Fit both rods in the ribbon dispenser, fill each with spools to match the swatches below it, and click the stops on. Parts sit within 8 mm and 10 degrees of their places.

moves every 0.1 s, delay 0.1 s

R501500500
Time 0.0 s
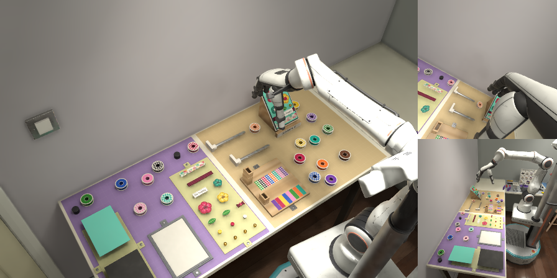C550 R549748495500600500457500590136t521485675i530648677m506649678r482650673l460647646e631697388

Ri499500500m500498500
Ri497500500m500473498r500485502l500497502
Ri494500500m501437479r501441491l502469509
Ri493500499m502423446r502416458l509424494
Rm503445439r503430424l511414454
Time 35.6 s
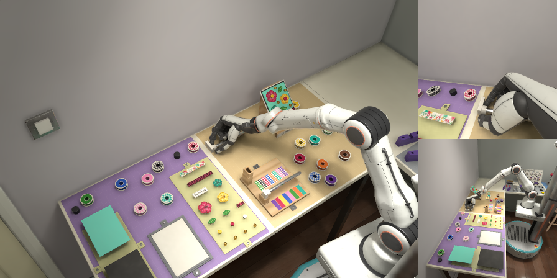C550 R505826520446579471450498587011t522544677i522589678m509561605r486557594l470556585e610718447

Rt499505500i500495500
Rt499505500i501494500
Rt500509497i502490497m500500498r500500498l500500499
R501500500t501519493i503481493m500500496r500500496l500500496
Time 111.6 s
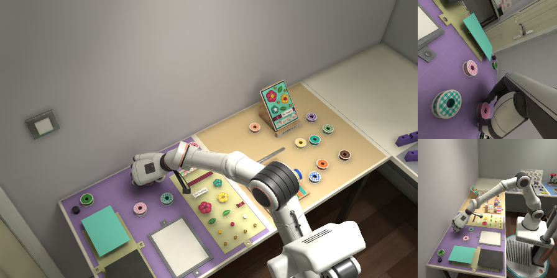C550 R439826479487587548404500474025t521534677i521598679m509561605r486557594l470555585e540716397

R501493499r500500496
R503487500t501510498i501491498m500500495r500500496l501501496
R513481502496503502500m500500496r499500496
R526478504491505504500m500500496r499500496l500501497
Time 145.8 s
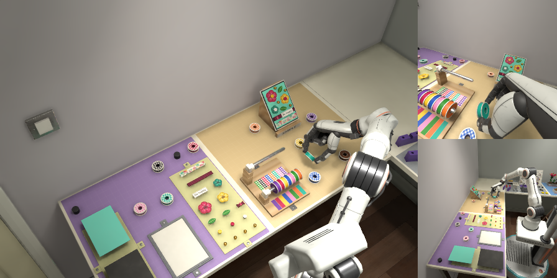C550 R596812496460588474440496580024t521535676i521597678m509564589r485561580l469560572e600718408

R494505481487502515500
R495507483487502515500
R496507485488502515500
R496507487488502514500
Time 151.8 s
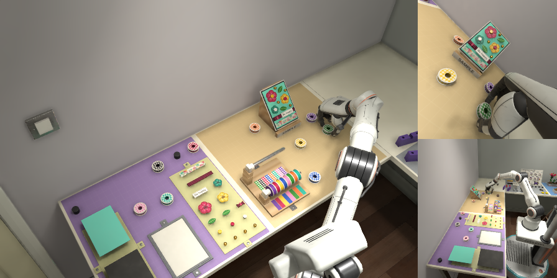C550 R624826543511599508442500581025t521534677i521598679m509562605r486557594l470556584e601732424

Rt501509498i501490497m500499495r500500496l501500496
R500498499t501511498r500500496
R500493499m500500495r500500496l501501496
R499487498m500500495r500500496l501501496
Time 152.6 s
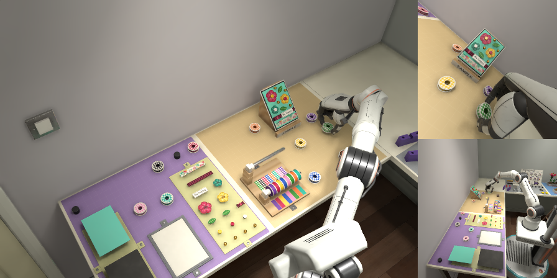C550 R622820541502600501442500582024t521534676i521596678m509561595r486558585l470558576e602734424

R487490487490500515500m500501496r499501496l500501497
R484490485489500516500
R482491484488500516500
R481492482489501516500m500502498r500502498l500501499
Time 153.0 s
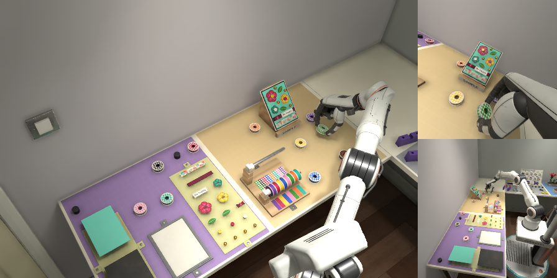C550 R614816535479597486443499582024t521534676i521596678m510562590r486558581l469559573e606740428

R479492481489501516500
R478492480489500516500
R478493480489500516500
R477494479488500516500
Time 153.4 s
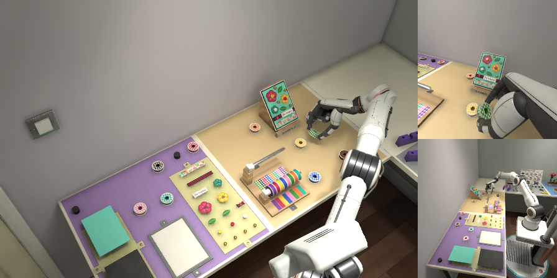C550 R604812527458587473444499583025t521534676i521596678m509564589r486560579l469560572e608743429

R477494479488500516500
R476495479489500516500
R477496480489500516500
R477496480489500516500
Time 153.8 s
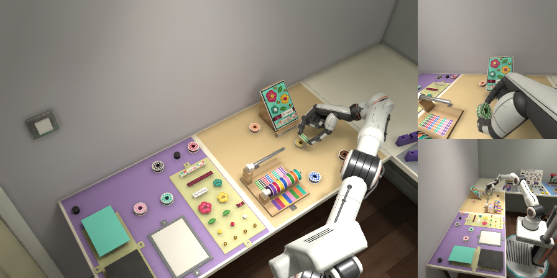C550 R593809518440569460444499583025t521534676i521596678m509564589r486560579l469560572e608743429

R478497481489500516500
R479498482489500516500
R481499484489500515500
R483500485489500516500
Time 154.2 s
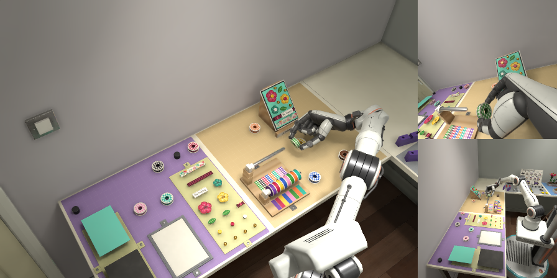C550 R583807510426547452445499584025t521534676i521596678m509564589r486560579l469560572e608744429

R486500487489500516500
R488502489489500515500
R491501492491500512500
R495501495494500509500
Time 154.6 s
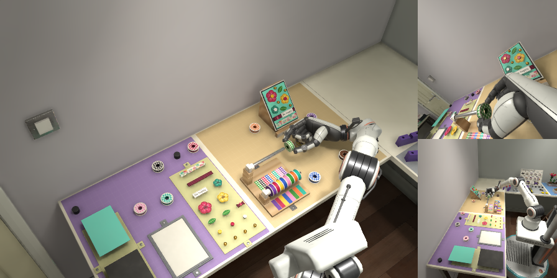C550 R577806505418521447445500584025t521534676i521596678m509564589r486560579l469560572e609747431

R498500497
R499500498499500501500
hold
hold
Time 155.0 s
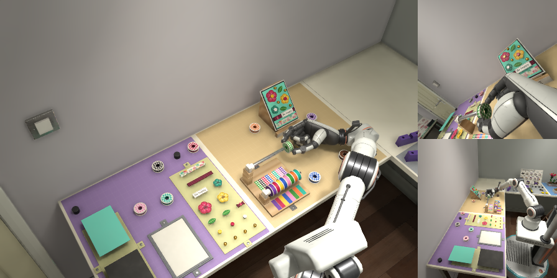C550 R576806504417514446446500584025t521534676i521596678m509564589r486560579l469560572e609750433

R496498497500499500500
R492497496
R490497494500499500500
R490498493t500508499i501493499r500501500
R489498492t500503500i500498500
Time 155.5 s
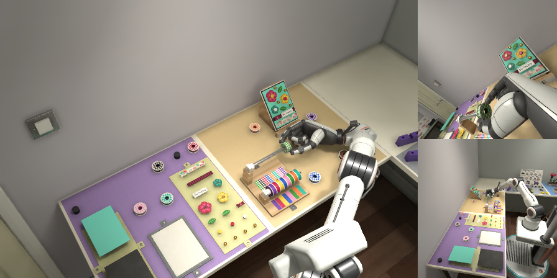C550 R574806503418514445445500583025t521534676i521596678m509564589r486560579l469560572e608748432

R488498491t500499500i500501500r500499500
R490499492t500498500i500501500r500499500
R494499495t500498500i500501500
R497499498t500498500i500502500
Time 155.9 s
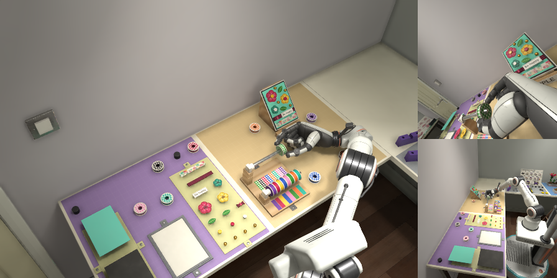C550 R569805500418514445445500583028t521532677i521598678m509564589r486560580l469560572e606744431

Rt500497500i500503500
hold
Ri500503500m500499505r500499503l501498503
Rm500497510r500499505l500498504
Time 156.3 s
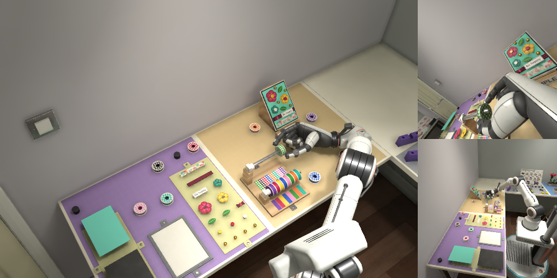C550 R568805500418514445444500583032t521529677i521601678m509564589r486560580l469560572e605744431

R503499500i500502500m500497511r500499505l501497508
R507498503m499499510r500499509l500499505
R513496507m499501507l500500504
R518494511t501500500m500500503r499499506l500500502
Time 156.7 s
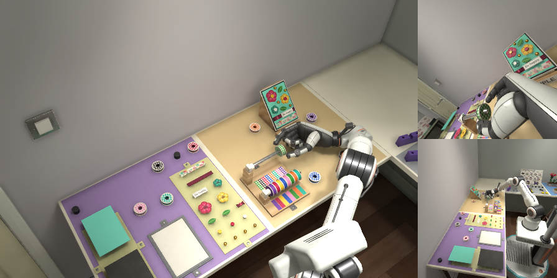C550 R570805501418514445445500583032t521529677i521604678m509561601r486558587l469557579e606745431

R515491516503499498500m500500502l500500502
R506486520507498495500r500500502l500500502
R492481523511497492500l501500502
R481480524513497489500m500501501r500500501
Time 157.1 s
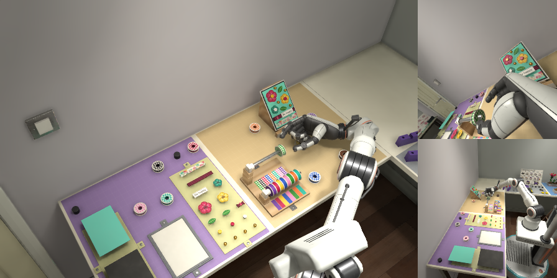C550 R576802508419519444443499582032t521529677i521604678m509561604r486557593l469557582e608750433

R469481521513496489500l501499501
R460483517513496489500l500499501
R452488511514497489500
R447492504514497489500
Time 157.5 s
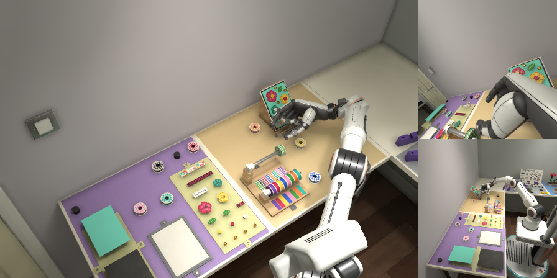C550 R565796518428542445437494577033t521529677i521604678m509562605r486557594l470556584e600748436

R444496499514497489500l501500501
R441498495514497489500
R442501491514497489500
R442503488515497489500
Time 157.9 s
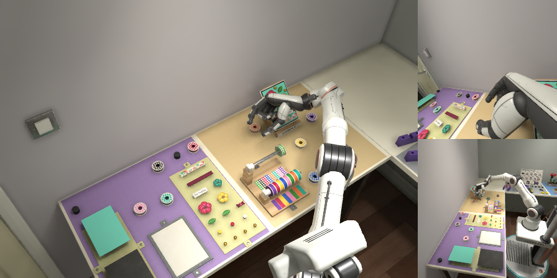C550 R542796519439563451431490572033t521529677i521604678m509562605r486557594l470556585e588736431

R444505485515497489500
R444505484514496488500
R444506483514496488500
R445507482514497489500
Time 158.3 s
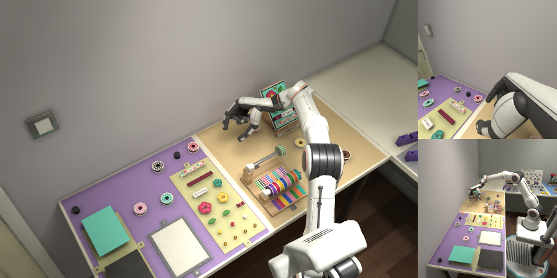C550 R519799514454581462425488565033t521529677i521604678m509562605r486557594l470556585e575725422

R446508480514497490500
R446509480514496489500
R446509480514496489500
R445510480515496489500
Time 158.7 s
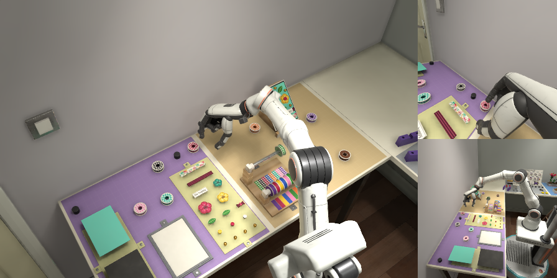C550 R496804508471593477419489558033t521529677i521604678m509562605r486557594l470556585e564717412

R445510479515496489500
R446511479514496490500
R447511480514496490500
R447512481514496489500
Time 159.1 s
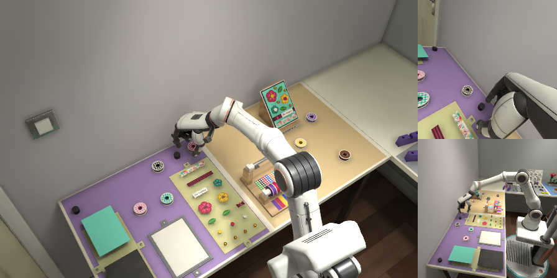C550 R473810501488599495414492551033t521529677i521604678m509562605r486557594l470556585e554715404

R451511482514496490500
R456511484514496490500
R465508488513496491500
R476505493510496493500
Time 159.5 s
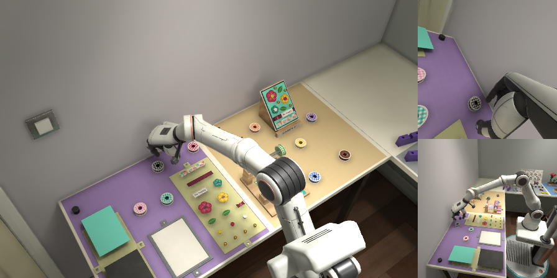C550 R453815495505599515411498545033t521529677i521604678m509562605r486557594l470556585e543716401

R488502497506498496500
R496501499503499499500
hold
hold
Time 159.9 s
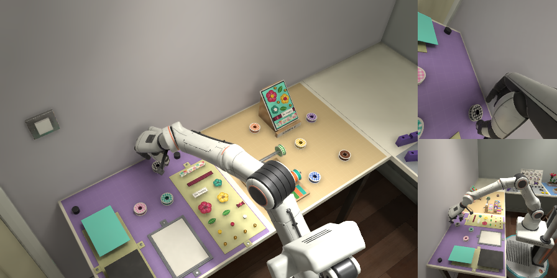C550 R446817494512596525409501542033t521529677i521604678m509562605r486557594l470556585e538718400

hold
R501499499
hold
R502499499
hold
R502498500
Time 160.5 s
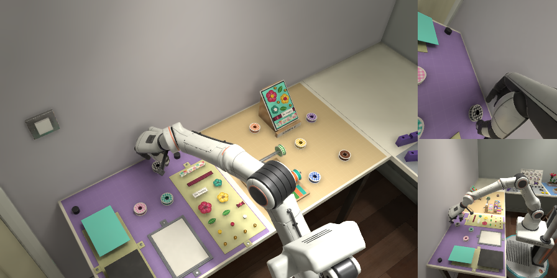C550 R447817494512596525409500541033t521529677i521604678m509562605r486557594l470556585e538718399

hold
hold
R502506500
R503513500
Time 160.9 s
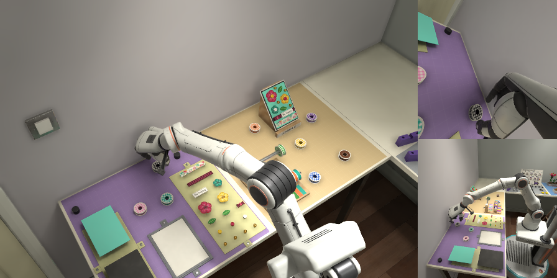C550 R447816494512596525409500542033t521529677i521604678m509562605r486557594l470556585e538718399

R503517500
R502515500t500503500i500497500
R501512500t500505500i500494500
R501509499
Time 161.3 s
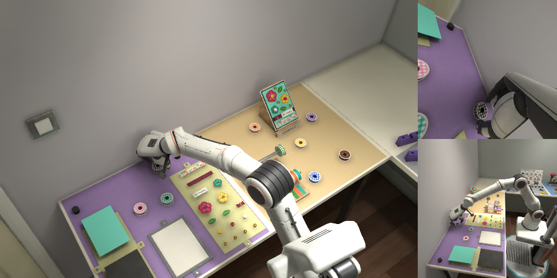C550 R447823495512596525409500542032t522529677i521604678m509562605r486557594l470556585e537719401

R501504499t500504500i500494500
Rt500504500i500494500
Rt500499500i500498500
Rt500503499i500496499m500500499r500500499l500500499
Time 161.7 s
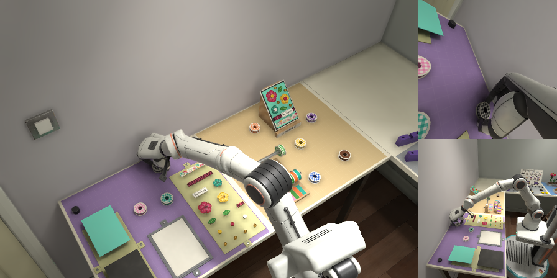C550 R447826494512596525409500542025t522534677i521598679m509562605r486557594l470556585e536720402

R501498500t500507498i501492498m500500496r500500496l500500496
R501493500t500511498i501491498m500499495l501500496
R503487500m500500495r500500496l501501496
R515482504496502503500i501490498m500500495r500500496l501501496
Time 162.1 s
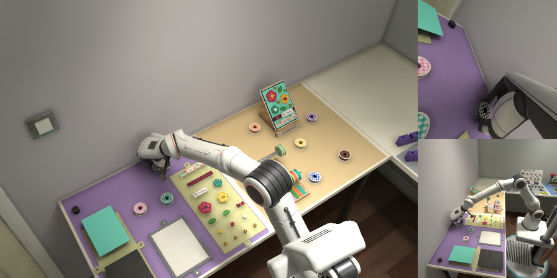C550 R447825495512596525409500542024t522534676i522597678m509562602r486557591l470556582e537720401

R528481509492503507500m500500496r500500496
R540479513489504509500m500500496r500501496l500501497
R547479515488505510500t501510498m500500496r500501496l500501497
R552479517488505511500
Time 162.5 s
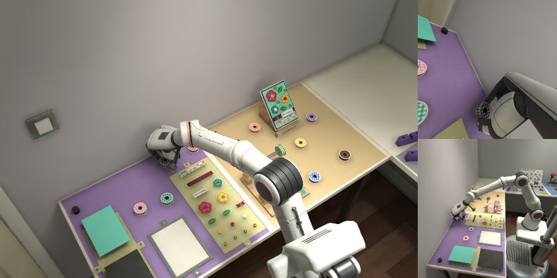C550 R457818497504599515411497545023t521535676i522597678m509562596r486557586l470557577e544716401

R554482518487504511500m500500496r500501496l500501497
R555483519487504510500
R555485519487505510500m500501497r499502498l500501498
R556486519487505510500
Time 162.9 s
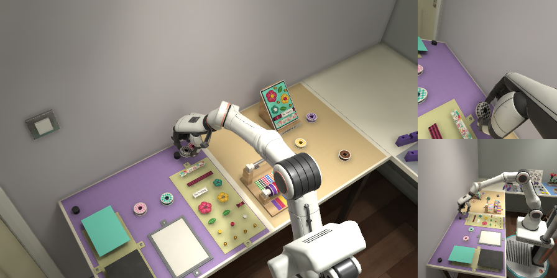C550 R478810503489599498415491552023t521535676i521597678m509562591r486558581l469559574e555714404

R556487519487504510500m500502498r499502499l500501499
R555488518487504510500
R556489517487505510500r500502498
R557490517487505510500
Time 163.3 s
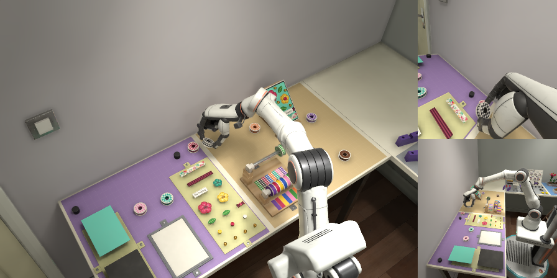C550 R500804510473594482420488559024t522535676i521597678m509564589r485560580l469560573e565716411

R557491516487504510500
R557493515487504510500
R557493513487504510500
R558494511487504510500
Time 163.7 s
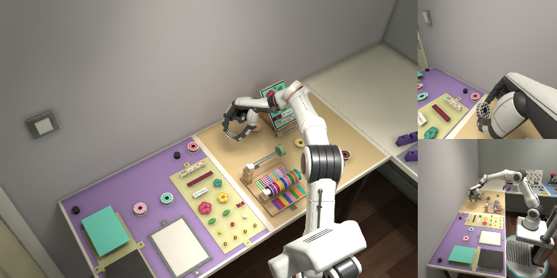C550 R523799516457584468426488567024t522535676i521597678m509564589r486561579l469560572e576723420

R557496509487504510500
R558499506487504510500
R558501503487504510500
R556503497488504511500
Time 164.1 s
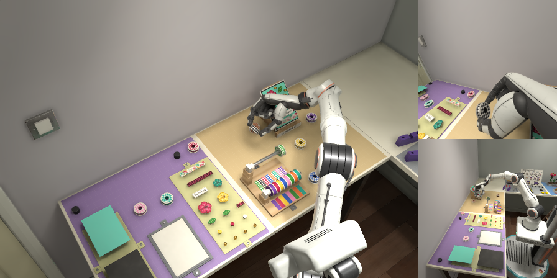C550 R547797520443570457433490573024t521535676i521597678m509564589r486561579l469560572e588733428

R553507492488504511500
R547511485487504510500
R539515479487504510500
R528517475487504510500
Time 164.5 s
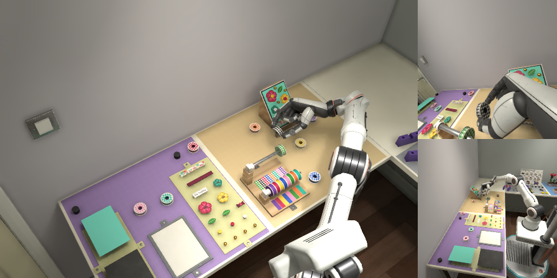C550 R569799516430551451440493579024t521535676i521597678m509564589r486561579l469560572e601742432

R517518475488503510500
R507515479490502508500
R501510485492501506500
R499504492
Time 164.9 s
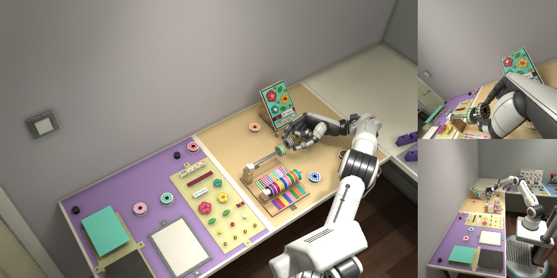C550 R577805507420532449445498584024t521535676i521597678m509564589r486561579l469560572e607744430

hold
R500499498500500500500
hold
hold
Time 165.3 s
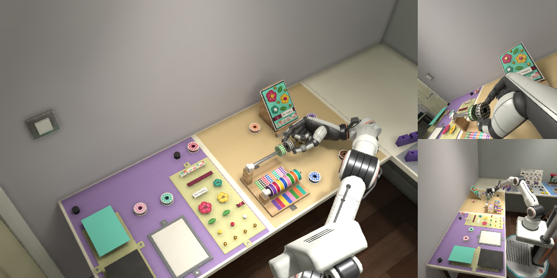C550 R577806505419527448446500584024t521535676i521597678m509564589r486561579l469560572e608745430

R499499499
hold
R498499499
R498500499
hold
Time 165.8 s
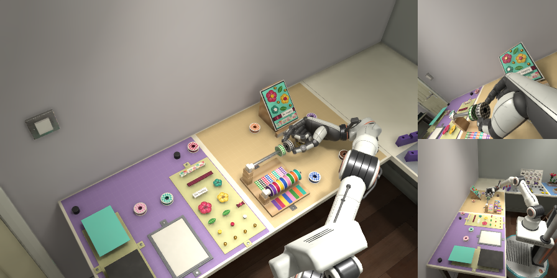C550 R577806505419527448446500584024t521535676i521597678m509564589r486561579l469560572e608745430

hold
hold
R497498496
R494498494
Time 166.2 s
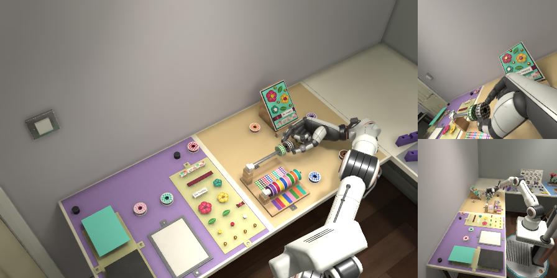C550 R576806505419527448446500584024t521535676i521597678m509564589r486561579l469560572e608745430

R491498493
R489499492t501507499i501493499
R488499491t500502500i500497500
R487499491t500499500i500501500
